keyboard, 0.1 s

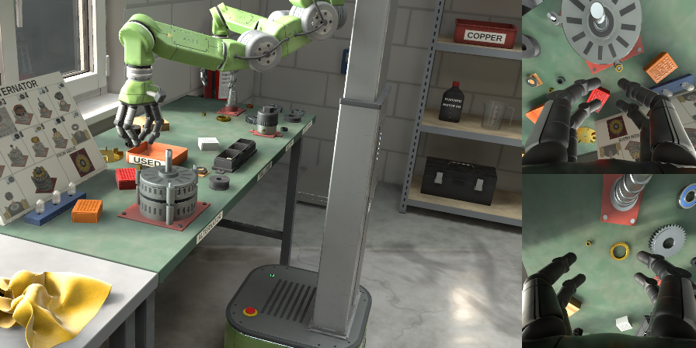R -127 474 2194, 1 100 -1, 99 -1 -17, 86, tips 19 -54 147, 18 48 147, -18 48 147, -18 -46 147. L -267 447 1358, 0 100 0, -69 0 -73, 23, tips 18 20 147, 18 -20 147, -18 -19 147, -18 19 147. Base. Camera 614, 3 36 93, 100 -8 0

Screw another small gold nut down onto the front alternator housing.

R> a13 f17 q5 x17 thumb 0 3 0 index 0 -4 0 middle 0 -4 0 ring 0 3 0 L> r4 w3 q5
